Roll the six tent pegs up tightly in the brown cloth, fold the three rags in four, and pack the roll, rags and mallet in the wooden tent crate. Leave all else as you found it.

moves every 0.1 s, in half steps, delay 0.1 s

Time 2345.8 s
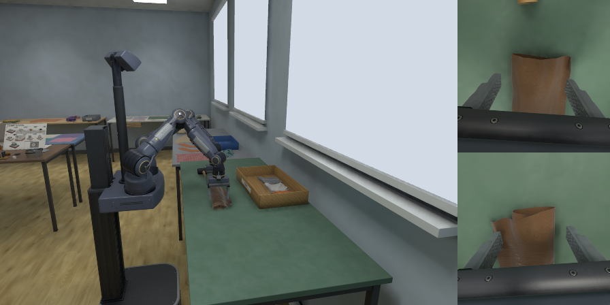C514 R487660611500600500401500485090e432549634 L479660670500600500599500514090e432559717

R498532500 L498530500
R498530500 L496528499
R498518500 L498516500
L498504498
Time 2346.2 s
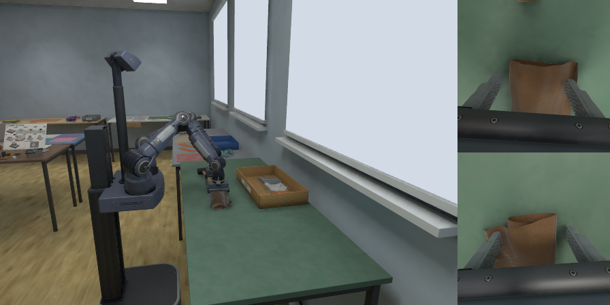C514 R486667611500600500401500486090e435553634 L478667670500600500599500514090e434563716

hold
hold
L498500500
R500502500 L498502500
R500504500 L498502500
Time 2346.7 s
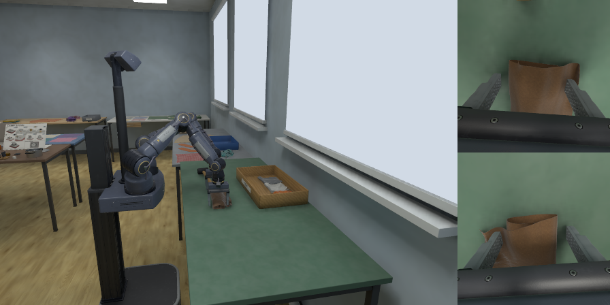C514 R486668611500600500401500485090e436554634 L478668670500600500599500514090e434563716

R498504498 L498504500
R498504498 L498504498
R498504498 L498504498
R498504500 L498504500
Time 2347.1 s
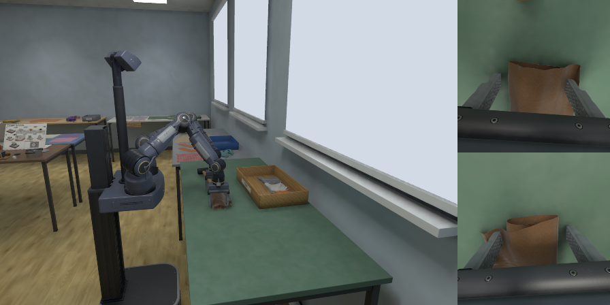C514 R487669611500600500401500486090e436554634 L478669670500600500599500514090e435564716

R498504500500500498500 L498504500
R498504500 L498504500
hold
hold
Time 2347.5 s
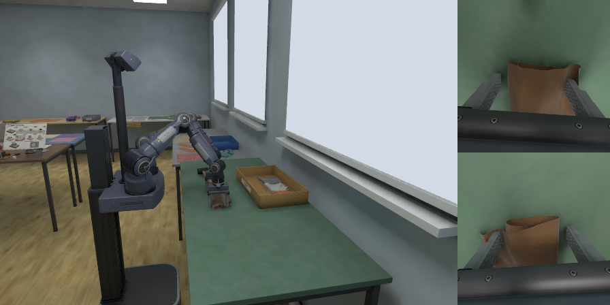C514 R487670611501600500401501486090e437555634 L478670670500600500599500514090e435564716

hold
R498498500500500500497 L498498498500498500497
hold
R498500498
R498500498
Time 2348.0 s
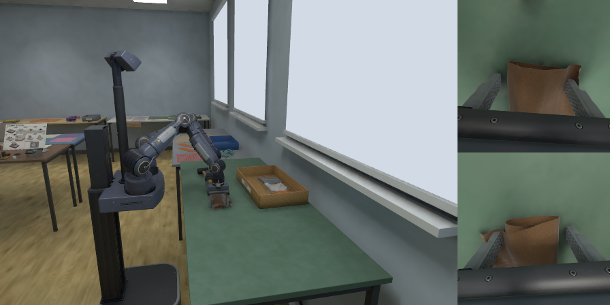C514 R487670611501600500401501486090e437555634 L478670670500600500599500515088e435564716

hold
hold
R498498500500500500497 L498498500500500500497
hold
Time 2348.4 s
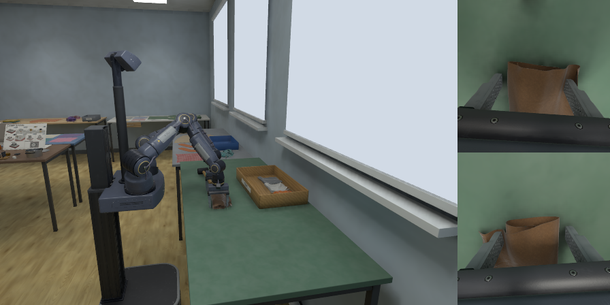C514 R487670611501600500401501486084e437555634 L478670670500600500599500515084e435564716

hold
hold
R498500498500500500497 L498500500500500500497
hold
L498498500500500500497
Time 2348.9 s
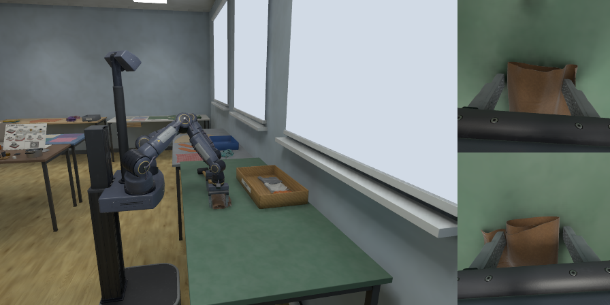C514 R487670611500600500401500486081e437555634 L478670670500600500599500515081e435564716

R498498500
R498498500500500500497 L498498498500500498497
hold
R498500500500500500497 L498500500500502500497
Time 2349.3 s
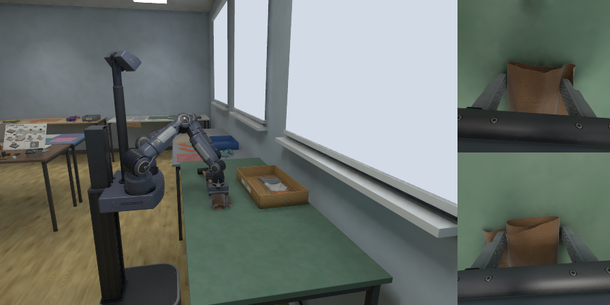C514 R487670611500600500401500486078e437555634 L478670670501600500599499515075e435564716

hold
R498498500500500500497 L498498500500500500497
hold
hold
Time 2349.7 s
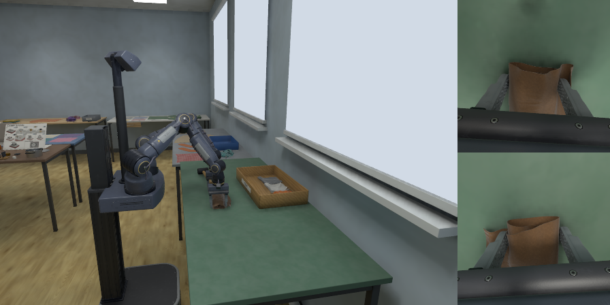C514 R487670611500600500401500486072e437555634 L478670670500600500599500515070e435564716

hold
R498500498500500500497 L498500500500500500497
hold
R498500500500500500497
L498498498
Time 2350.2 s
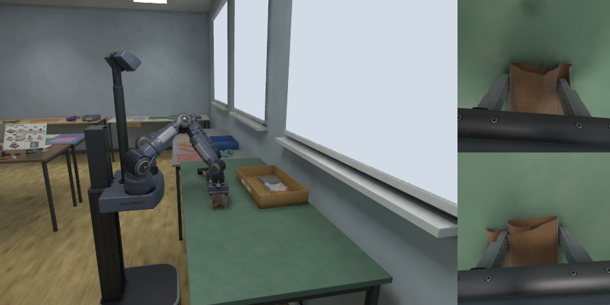C514 R487670611500600500401500486069e437555634 L478670670500600500599500515067e435564716

hold
hold
R498498498500500498497 L498498500500500500497
hold
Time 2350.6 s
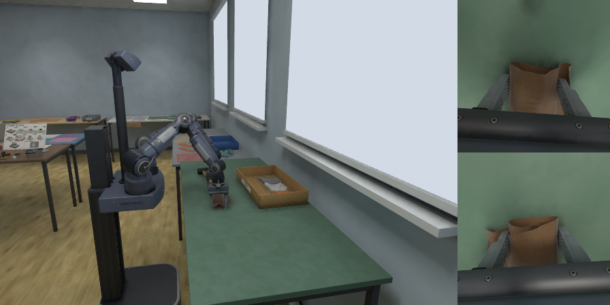C514 R487670611500600500401500486063e437555634 L478670670500600500599500515067e435564716

hold
hold
hold
hold
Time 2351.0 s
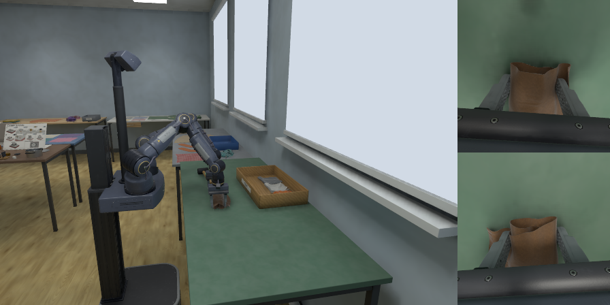C514 R487670611501600500401501486063e437555634 L478670670500600499599500515064e435564716

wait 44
R498500500500500500497 L498498500500500500497
hold
hold
R498498500500500500497 L498500498502500500497
hold
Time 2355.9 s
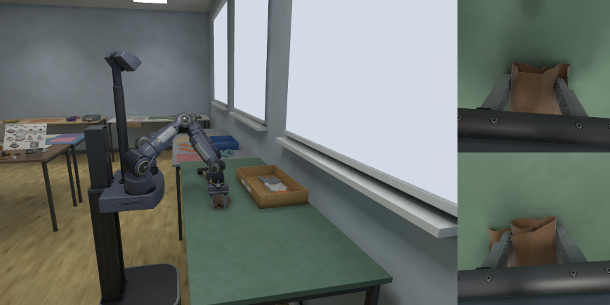C514 R487670611501600500401501486060e437555634 L478670670500600499599500515061e435564716

hold
hold
R498498498500500500497 L500498500500500500497
hold
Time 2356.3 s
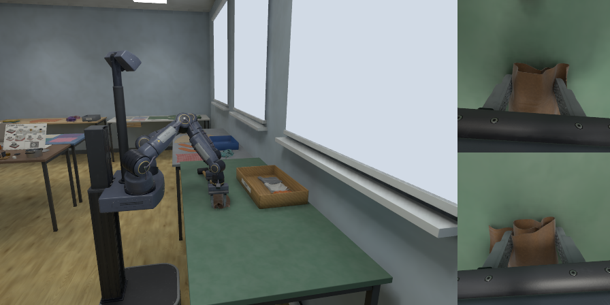C514 R486670611501600500401501486057e437555634 L478670670500600500599500515058e435564715

hold
R498500500
R498500500500500500497 L498498500500500498497
hold
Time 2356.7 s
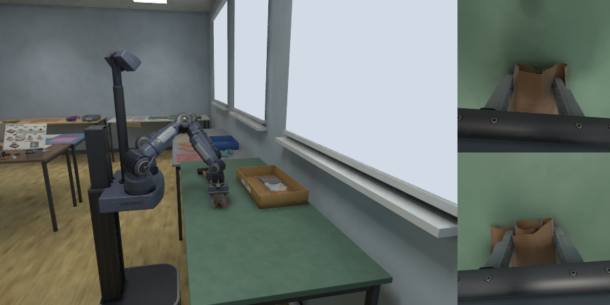C514 R486670611501600500401501486051e437555634 L478670670500600500599500515052e435564716

L498498500500500500500
hold
R498498500500500500497 L498500498500500500497
hold
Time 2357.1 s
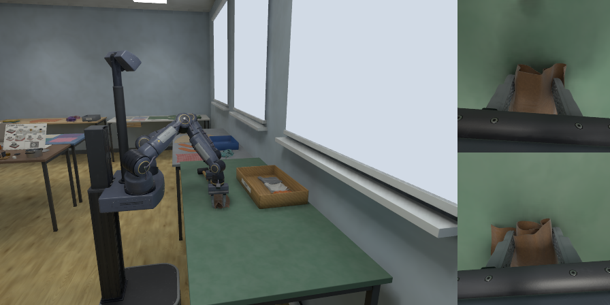C514 R486670611501600500401500486048e437555634 L478670670500600500599500515049e435564716

R498500498500500500497 L498498500500500500497
L498498500
R498500500502500500497 L498498500500500500497
hold
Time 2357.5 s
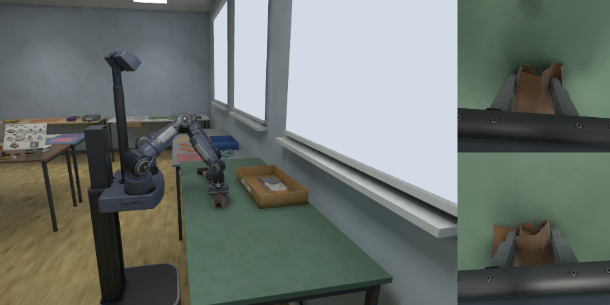C514 R486670611500600500401500486043e437555634 L478670670500600500599500515043e435564716

hold
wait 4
R498498498500500500496 L498498498500500500496
hold
hold
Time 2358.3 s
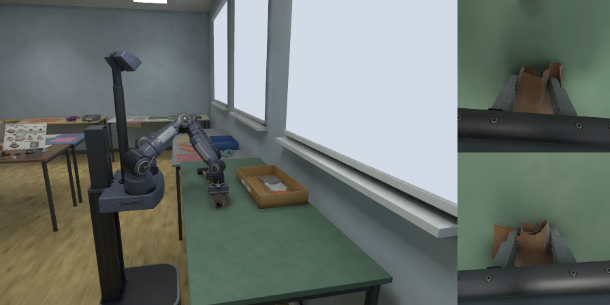C514 R486670611500600500401500486043e437555634 L478670670500600500599500515043e435564716

L498500500
hold
hold
R500498500500500500496 L498498500500500500496
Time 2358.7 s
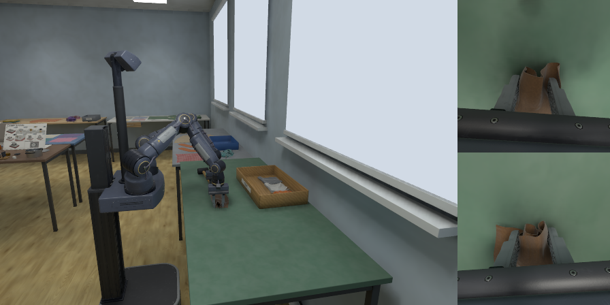C514 R486670611500600500401500486039e437555634 L478670670500600500599500515039e435564716

hold
R498500498
hold
hold
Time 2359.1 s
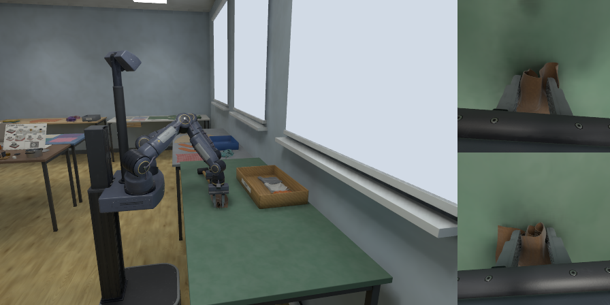C514 R487670611500600500401500486035e437555634 L478670670500600500599500515035e435564716

R498498500500500498496 L498498498500500500496
Le501508506
R498498498500500500500 L498500500
hold
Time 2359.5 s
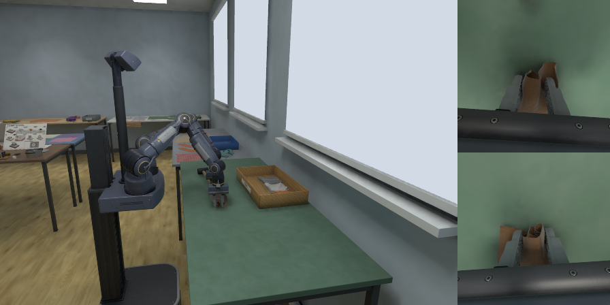C514 R487670611501600500401501486031e437555634 L478670670500600500599500515031e435565716

hold
R498500500500500500496 L498498498500500498496
hold
R498498498 L498498500500500500500
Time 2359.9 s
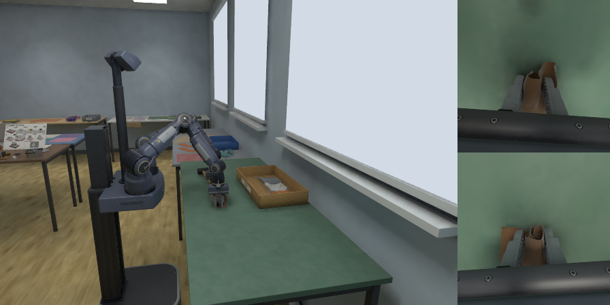C514 R487670610500600500401500486027e437555634 L478670670501600500599499515027e435565717

R498498498
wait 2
R498500500500500500496 L498498498500500500496
hold
R498498498
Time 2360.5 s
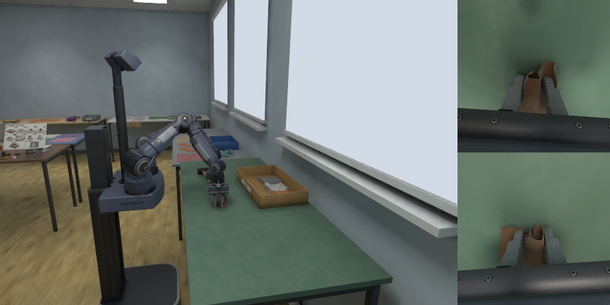C514 R487670610500600500401500486027e437555634 L478670670500600500599500515027e435565717

R498498498
hold
hold
R498500500500500500496 L498500500500500500496
hold
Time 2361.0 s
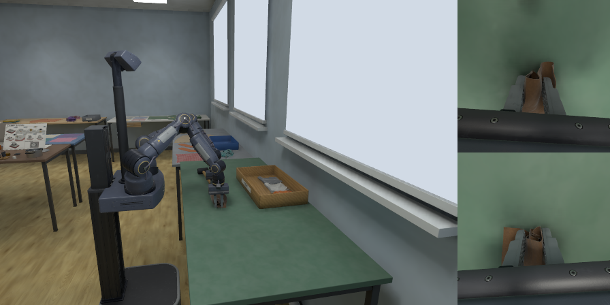C514 R487670610500600500401500486023e437555634 L478670670500600500599500515023e435565717

R498498498
hold
hold
hold
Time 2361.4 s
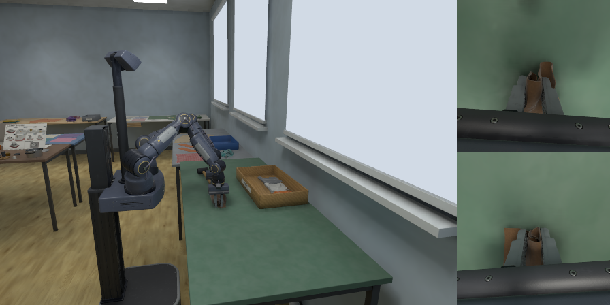C514 R487670610500600500401500486019e437555634 L478670670500600500599500515020e435565717

R498500500500500500496 L498498500500500500495
hold
hold
hold
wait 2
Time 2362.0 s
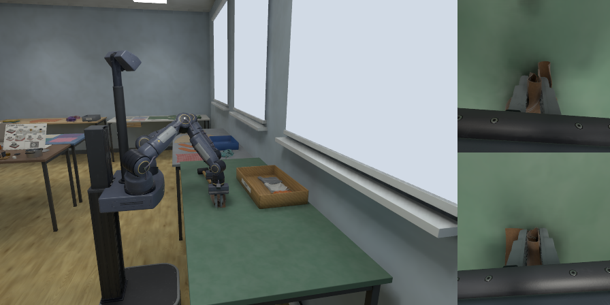C514 R487670610500600500401500486016e437555634 L478670670500600500599500515015e435565717

R498498500500500500495 L498498498500500500496
hold
hold
hold
R498500498500500500493 L498500500502500500494
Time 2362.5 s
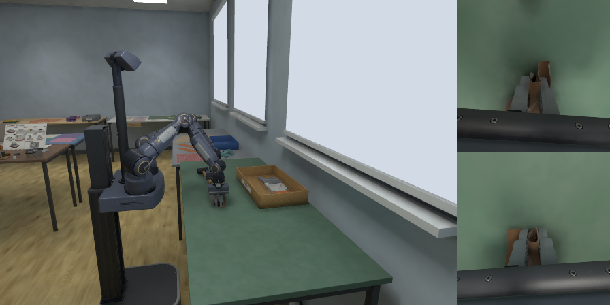C514 R487670610500600500401500486013e437555634 L478670670500600499599500515012e435565717

R498498500500500500493 L498500500502500500494
R498498500500500500494 L498498500500500500495
R498500500500500500494 L498498500500500500495
R498500498500500500494 L498500500
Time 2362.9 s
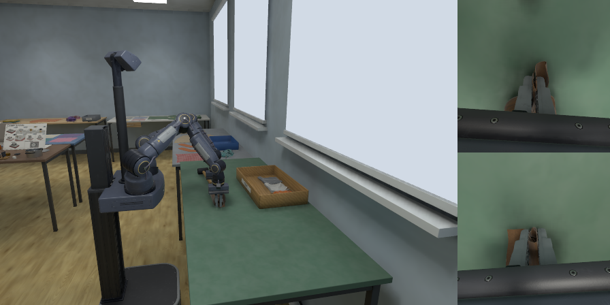C514 R487670610500600500401500486011e437555634 L478670670500600500599500515005e435565716

hold
hold
L498498500500500500490
R498498500
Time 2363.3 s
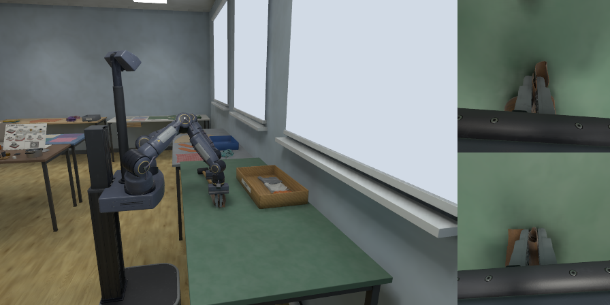C514 R487670610500600500401500486011e437555634 L478670670500600500599500515005e435565716

L498500500
hold
hold
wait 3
R498494498 L498494500
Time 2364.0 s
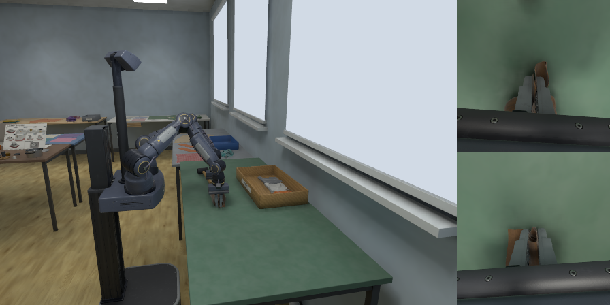C514 R487670610500600500401500486011e437555634 L478670670500600500599500515005e435565716

R498490498 L498490500
R498488500 L498486500
R498486500 L498486500
R498486500 L498486498
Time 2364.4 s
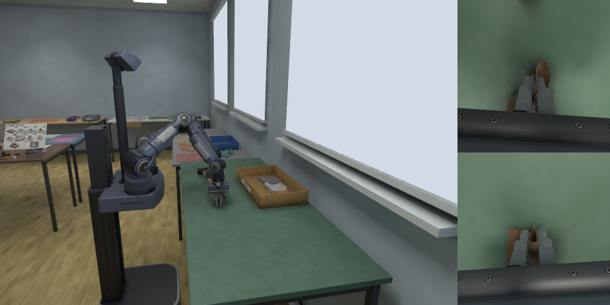C514 R487668610500600500401500486011e436554634 L478668670500600500599500515005e435564717

R498486498 L498486498
R500486498 L498486498
R500486500 L498486500
R498486500 L498486500
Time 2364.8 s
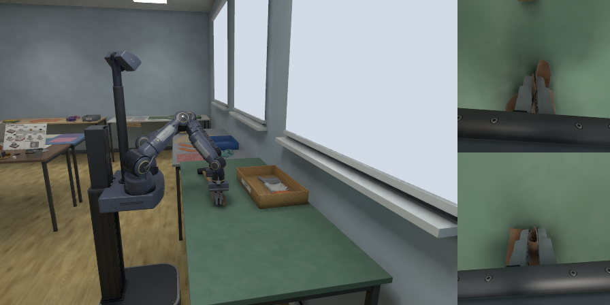C514 R487666610500600500401500486011e435553634 L478666670500600500599500515004e434562717

R498486500 L498486500
R498486498 L498486500
R498488498 L498488500
R498492500 L498492498
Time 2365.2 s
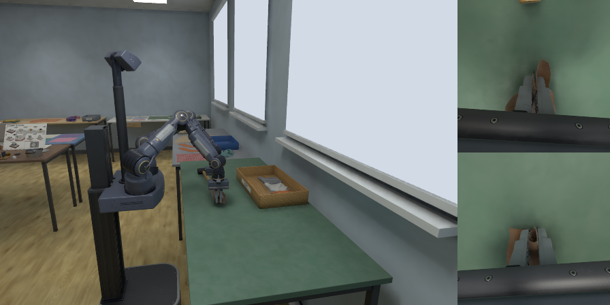C514 R487663610500600500401500486011e434551634 L478663670500600500599500515004e433561717

R498496500
hold
L498498500
R498498500500500498500
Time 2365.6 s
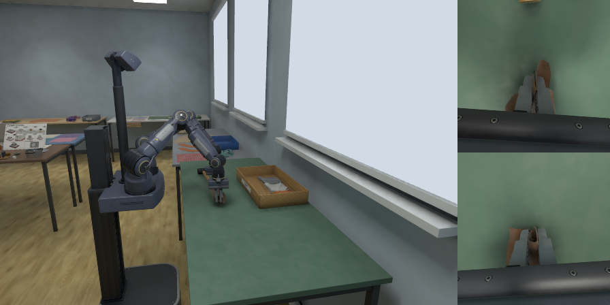C514 R487662610500600500401500486011e433551634 L478663670500600500599500515004e433560717

hold
hold
hold
hold
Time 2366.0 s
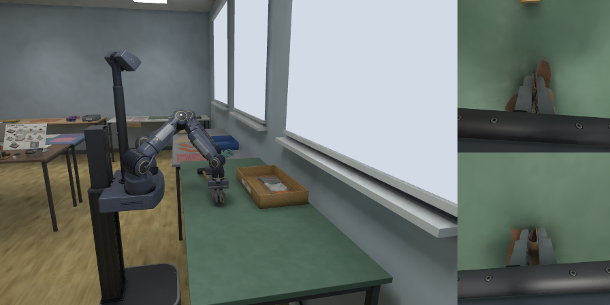C514 R487662611501600500401501486011e433550634 L478662670500600500599500515004e433560717

hold
hold
hold
hold
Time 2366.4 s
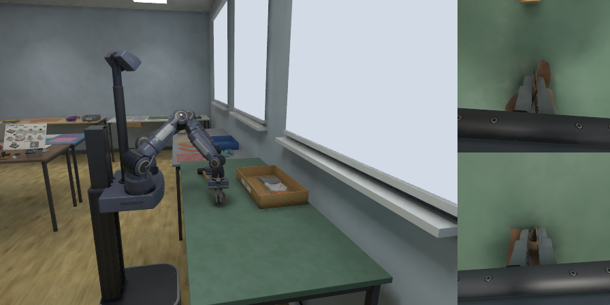C514 R487662610501600500401501486011e433550634 L478662670500600500599500515004e433560717

hold
hold
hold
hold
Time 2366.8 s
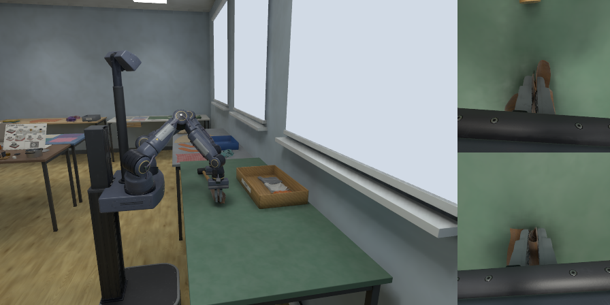C514 R487662610501600500401501486011e433550634 L478662670500600500599500515004e433560717

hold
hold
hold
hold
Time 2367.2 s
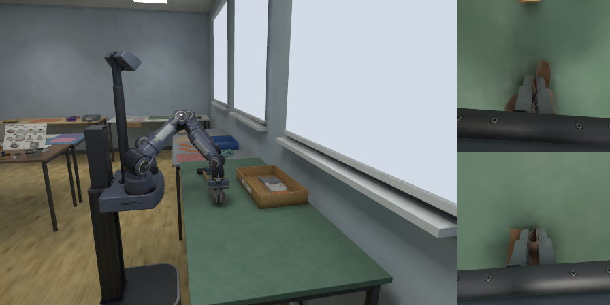C514 R487662610501600500401501486011e433550634 L478662670500600500599500515004e433560717

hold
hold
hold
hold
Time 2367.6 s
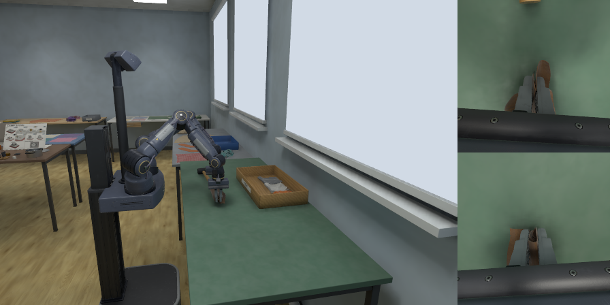C514 R487662610501600500401501486011e433550634 L478662670500600500599500515004e433560717

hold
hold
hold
R492496497499500506500 L492496499499500506500
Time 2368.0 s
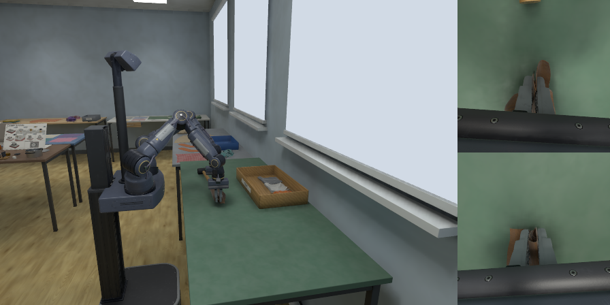C514 R487662610501600500401501486011e433550634 L478662670500600500599500515004e433560717

R485494495497500514500 L485494495498500512500
R483494495499500516500 L483494495497500514500
R481494494499500516500 L480492496497500516500
R481494494497500516500 L480492496497500516500
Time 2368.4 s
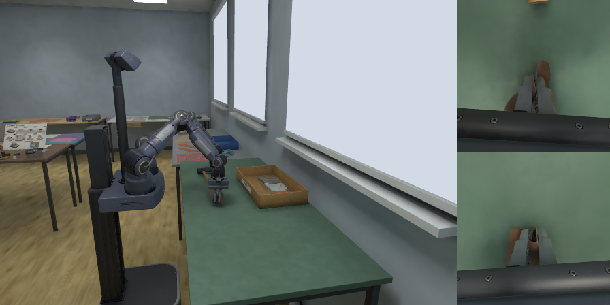C514 R484662610492600499401492486011e434552634 L475662669492600498599509515004e433561717

R480492496497500516500 L481492494499500516500
R482492497497500516500 L483492495499500516500
R483492495497500516500 L483492495497500516500
R483492495497500516500 L480492496497500516500
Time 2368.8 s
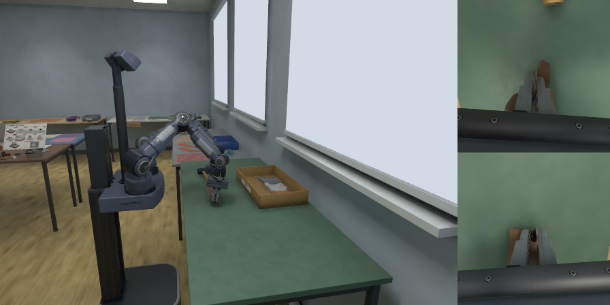C514 R480660609480598497403480486011e435553634 L472660668480598497597520515004e434563717

R483492495499500514500 L480492496497500516500
R481492494499500516500 L481492494497500516500
R482494497499500516500 L483492495497500516500
R482494497497500516500 L482492497499502516500
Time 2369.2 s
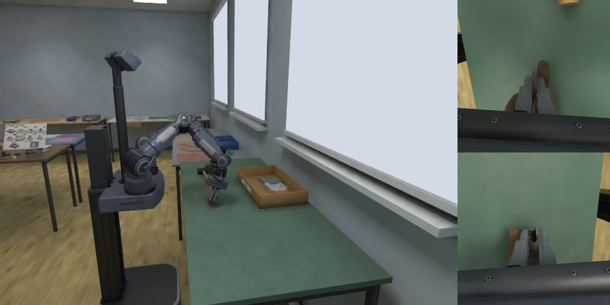C514 R477659608469595496406468486011e437555634 L468659668469595495594532514004e435565717

R481492494497500516500 L482492497499502516500
R483492495497500516500 L483492495497500516500
R483494495499500516500 L483494495497500516500
R484496497499500514500 L482496497497500516500
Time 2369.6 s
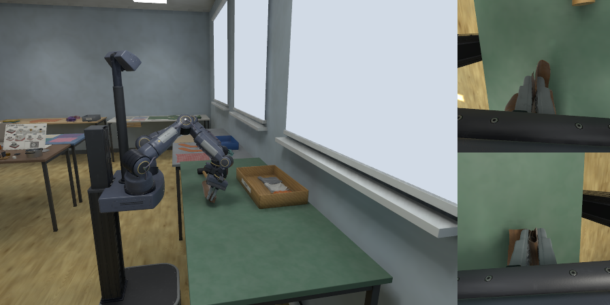C514 R473658608458590493411457487011e439557634 L465658667458591494590543513004e437568716

R484496497497500514500 L484496497497500516500
R487496496497500516500 L486496497497500516500
R487496496497500516500 L485496495499500516500
R487496496499500516500 L485496495499500516500
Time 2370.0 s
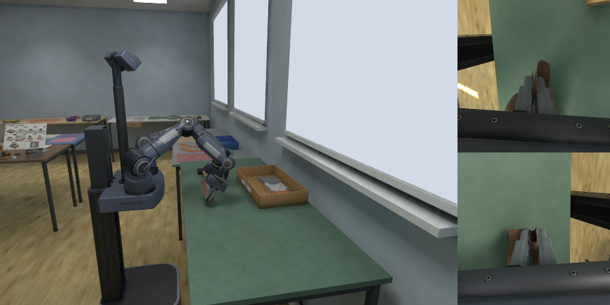C514 R471657607448585492416447488010e442560633 L462657667448585492584553512004e438571716

R484496497499500516500 L484496497497500516500
R484498497497500516500 L486498497497500516500
R486498497497500516500 L486496497499500516500e509528498
R487496496497500516490 L486496497499500516500e509526496
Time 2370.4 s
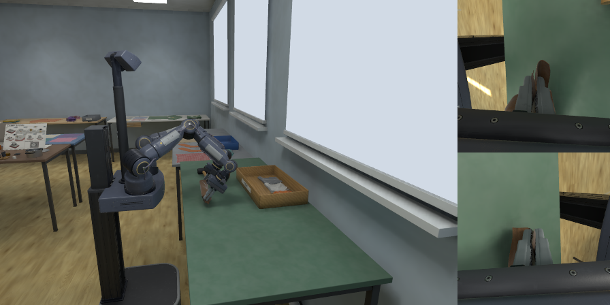C514 R468657607438578491423438489004e444563632 L459657666438578491577562511004e440574714

R487496496499500516500 L486496497497500516500
R484496497499500516500 L484496497497500516500
R484496497497500516500 L484496497497500516500
R487496496497500516500 L486496497497500516500
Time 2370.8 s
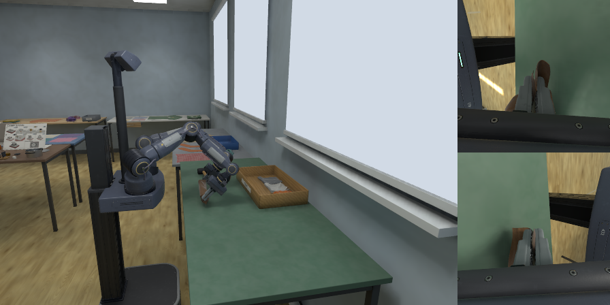C514 R465656606429570490431429490004e447567631 L456656665430570489570571510004e441579714

R487496496497500516500 L486496497497500516500
R486496497499500516500 L486496497499500516500
R486496497499500514500 L487496496499500516500
R487496496497500516500 L487496496497500516500
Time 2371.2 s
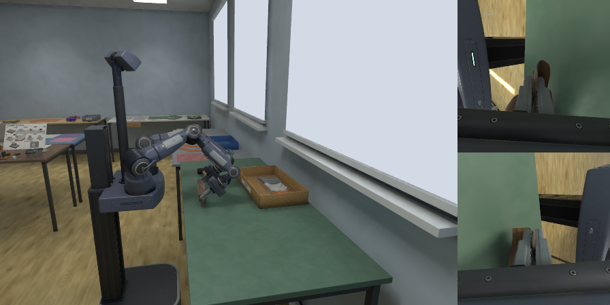C514 R463656606422561489439421491004e449571631 L454656665422561488561579509004e443583712

R487496496497500516500 L486494497497500516500
R490496498
L496498499
hold
